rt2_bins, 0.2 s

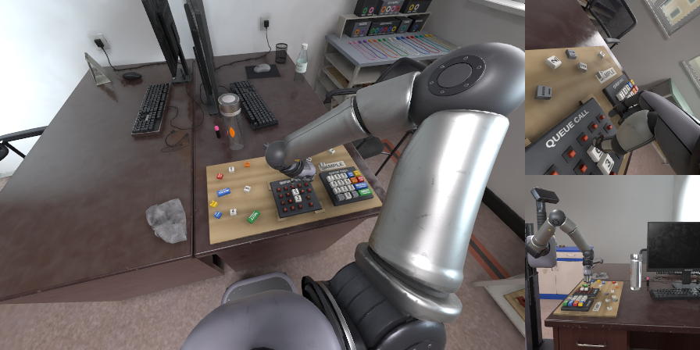R 411 -214 76, 0 0 -100, 12 -99 0, 24, tips 13 14 105, 13 64 105, 6 37 61, -9 34 54. Base. Camera 121 -17 572, 56 -13 -82, -22 -97 0

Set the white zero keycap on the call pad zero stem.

0 157 106 128 128 128 176 179 128 128 128 128 128 128 128 128 128 128 128 128 128 128 128
